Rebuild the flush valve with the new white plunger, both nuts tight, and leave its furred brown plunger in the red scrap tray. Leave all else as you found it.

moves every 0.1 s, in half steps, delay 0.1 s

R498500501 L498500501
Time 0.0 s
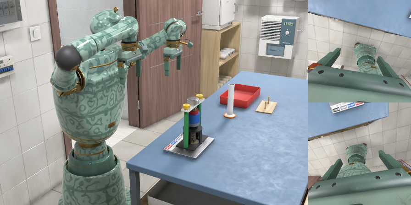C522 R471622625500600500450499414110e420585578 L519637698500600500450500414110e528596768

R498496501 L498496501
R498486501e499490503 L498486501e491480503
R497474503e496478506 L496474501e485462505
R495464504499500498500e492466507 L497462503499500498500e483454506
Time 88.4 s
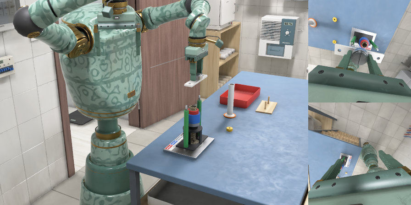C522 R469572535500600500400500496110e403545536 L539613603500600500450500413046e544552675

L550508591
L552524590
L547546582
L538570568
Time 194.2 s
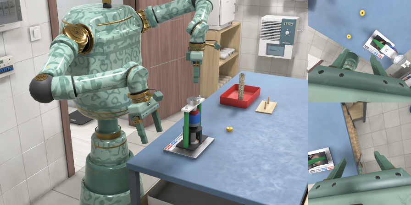C522 R495643535527595485450501414085e409597531 L542627636500600500487500401066e552551704

L507594536500472500500
L507606536500470500500
L506612538500470500500
L505608536500472500500
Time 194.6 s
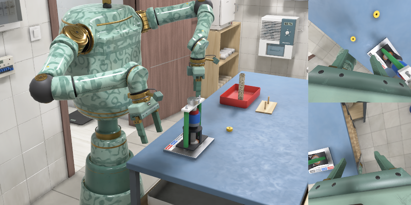C522 R495643535526595485450501414085e409597531 L543648644500600500507500400066e555561708

L507598534500474500500
L505580528500478500500
L502558520500484500500
L502536512498490501500
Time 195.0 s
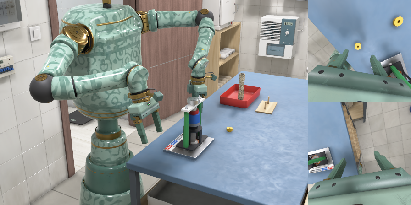C522 R495643535526595485450501414085e409597531 L544669652499600500527501404066e557574709

L500514506
L499502503
hold
hold
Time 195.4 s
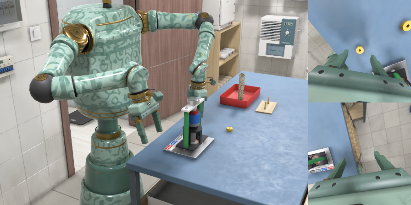C522 R495643535526595485450501414085e409597531 L544674653499600500531500405066e557577710

hold
L500524500501500497476
L500548500e497548497
L500552500e495558504
L500542500e496540499
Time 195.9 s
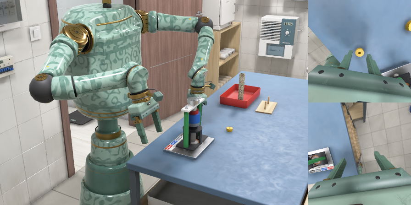C522 R495643535526595485450501414085e409597531 L544680653500600501531501405042e556582709

L498524501e497518499
L498508501e499504498
hold
hold
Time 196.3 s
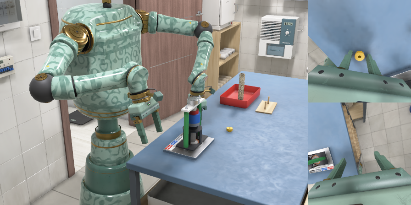C522 R495643535526595485450501414085e409597531 L544685653500600500531500405042e556587709

L500498500500500500460
L500498500500500500460
L500498500500500500460
hold
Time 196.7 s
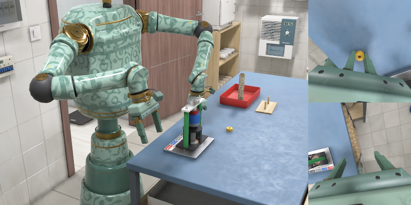C522 R495643535526595485450501414085e409597531 L544685653500600500531500405025e556587709

L500496500
L499474498
L498448494
L493424485
L491406473500502500500
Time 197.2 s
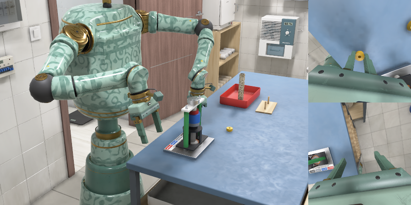C522 R495643535526595485450501414085e409597531 L545679652500600500531500405025e556583710

L491394465
L490386461
L487384460
L487386460
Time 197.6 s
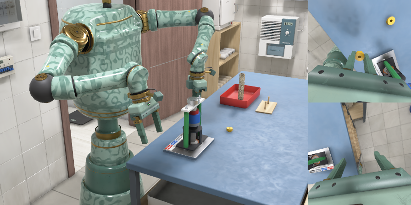C522 R495643535526595485450501414085e409597531 L543657645501600500530500405025e556569708

L489392459500502500500
L489396459
L488408456
L485422446500502500500
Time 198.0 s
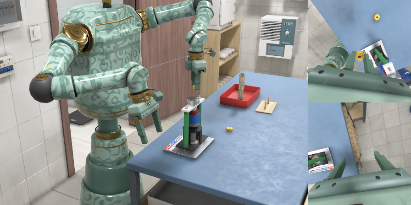C522 R495643535526595485450501414085e409597531 L541633637501600500529500404025e553554703

L482446430
L480464416
L476484407500502500500
L473500397
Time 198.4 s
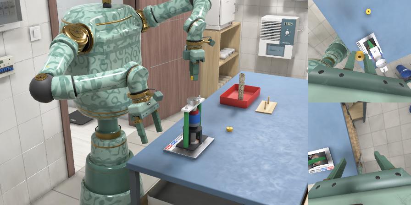C522 R495643535526595485450501414085e409597531 L537621622501600500529500404025e548547690

L472518391
L471528390
L474538399
L476540413497502499500
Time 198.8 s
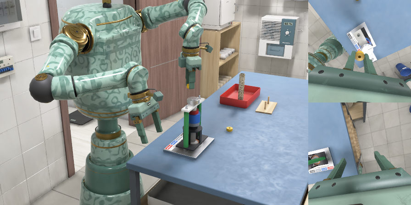C522 R495643535526595485450501414085e409597531 L531623599500600501528501404025e539552668

L484534436
L489526457
L495516478
hold
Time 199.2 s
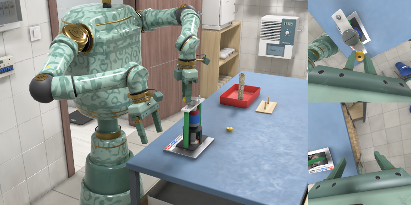C522 R495643535526595485450501414085e409597531 L527630584501600501527501404025e530561654

hold
hold
L500498500
hold
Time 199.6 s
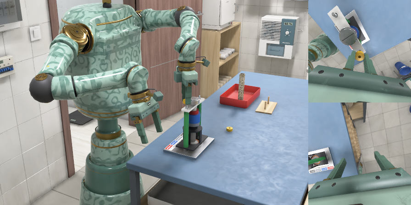C522 R495643535526595485450501414085e409597531 L527631583501600500527500404025e530562653

hold
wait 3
L501502502
L501506502501500502500
L498508501
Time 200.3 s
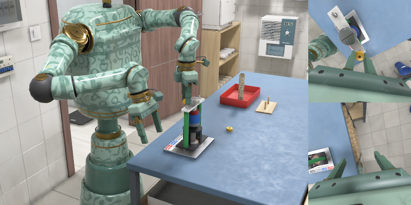C522 R495643535526595485450501414085e409597531 L528631583501600500527500404025e530562653

L498508501
L500510500
L501510502
L501510502
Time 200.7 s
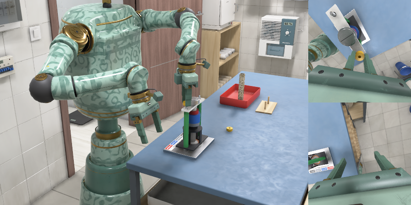C522 R495643535526595485450501414085e409597531 L527633583500600501527501404025e530564653

L501510502
L498506501
hold
hold
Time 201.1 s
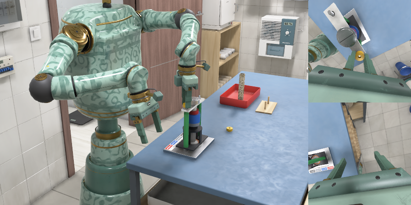C522 R495643535527595485450501414085e409597531 L527635583500600501527501404025e530565653

L500502500500550500500
L500502500500598500500
L500502500500616500500
L500502500500620500500
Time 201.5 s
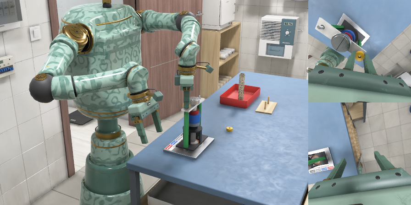C522 R495643535526595485450501414085e409597531 L527635583500600500481501402025e531567653

L500502500500620500500
L500502500500620500500
L500502500500620500500e504520505
L500502500500620500500
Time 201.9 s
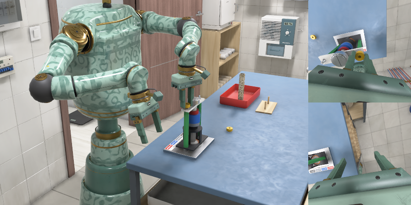C522 R495643535526595485450501414085e409597531 L527635583501600500412501453025e532574654

L500502500500620500500
L500502500500620500500
L500502500500620500500
L500502500500622500500
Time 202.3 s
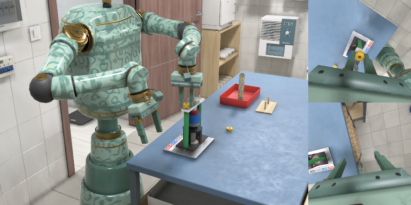C522 R495643535526595485450501414085e409597531 L528635583501600500408501538025e533578655

L500502500500622500500
L500502500500620500500
L500502500500620500500
L500502500500620500500
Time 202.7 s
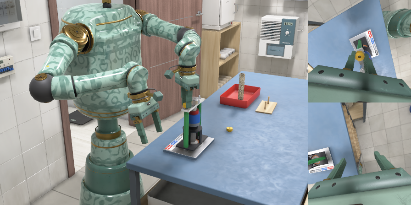C522 R495643535526595485450501414085e409597531 L528635583501600500472501596025e532584655

L500502500500620500500
L500502500500620500500
L500502500500620500500
L500502500500620500500
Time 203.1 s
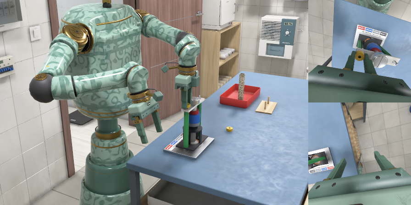C522 R495643535526595485450501414085e409597531 L528635583500600500557500582025e531589654

L500502500500620500500
L500502500500620500500
L500502500500620500500
L500502500500612500500
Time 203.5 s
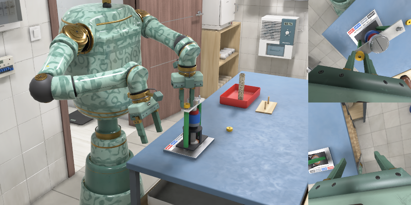C522 R495643535526595485450501414085e409597531 L528635583500600500600500507025e529593653

L500502500500570500500
L500502500500526500500
hold
hold
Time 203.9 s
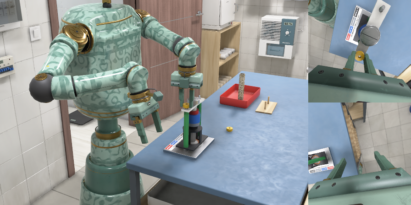C522 R495643535526595485450501414085e409597531 L528635583501600500594499466025e528595653

L500500500
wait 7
L500500500500492500513
L500500500500452500500
L500502500500408500500
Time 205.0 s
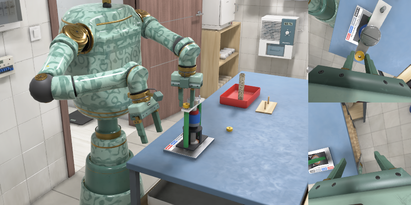C522 R495643535526595485450501414085e409597531 L528635583501600500596500472038e528595653

L501500502498386501500
L499498503498382501500
L498498501500384500500
L500498500500384500500
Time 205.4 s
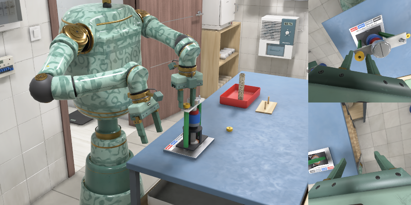C522 R495643535526595485450501414085e409597531 L528635583500600499585500552038e530592654

L500500500500382500500
L501498502500382500500
L499498503500382500500
L498498501500384500500
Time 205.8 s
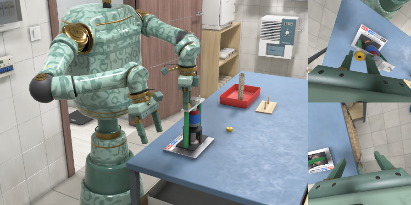C522 R495643535526595485450501414085e409597531 L528635583501600499514501599038e531588655

L498498501501382502500
L500498500498382501500
L500498500500384500500
L499500503500384500500
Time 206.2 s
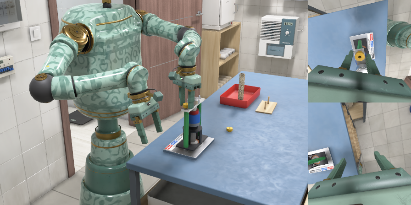C522 R495643535526595485450501414085e409597531 L528635583501600499432501573038e533583655

L499498503500382500500
L501498502500382500500
L500498500499384503500
L498498501498384501500
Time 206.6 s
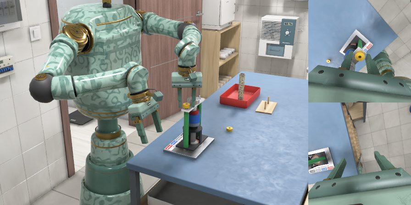C522 R495643535526595485450501414085e409597531 L528635583501600500400501494038e533578655

L499500503500384500500
L498500501501382502500
L500498500500382500500e492466496
L500498500500384500500
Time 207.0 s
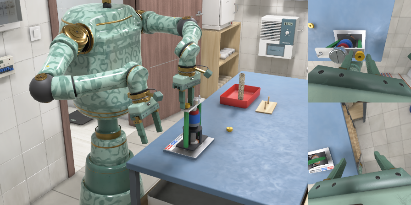C522 R495643535526595485450501414085e409597531 L527636583500600500441501419038e532573654

L498498501498384501500
L499498503498390501500
L501498502500432500500
L500498500500476500500
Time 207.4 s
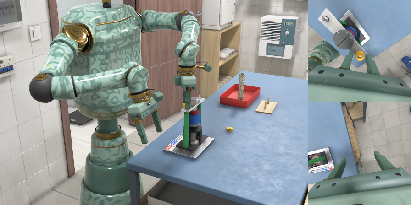C522 R495643535526595485450501414085e409597532 L528635583501600500518500402038e531567654

hold
hold
L499500503500550500462
L499500503500600500500
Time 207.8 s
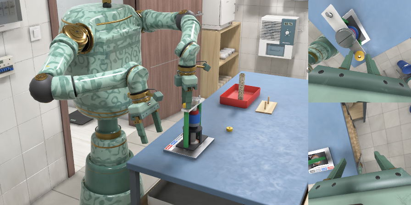C522 R495643535526595485450501414085e409597532 L528635583500600500518500402033e531566653

L501500502500618500500
L501500502500620500500
L501500502502620499500
L501500502502618499500
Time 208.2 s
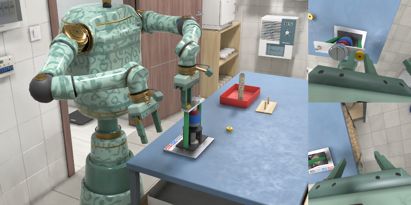C522 R495643535526595485450501414085e409597531 L527635583500600500436500423027e532572654

L501500502500618500500e503520501
L501500502500618500500
L501500502499618498500
L501500502499618498500
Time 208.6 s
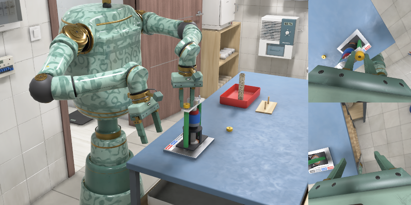C522 R495643535526595485450501414085e409597531 L527635583500600500400500501027e533577655

L501500502499618498500
L501500502499618498500
L501500502499620498500
L501500502499620498500
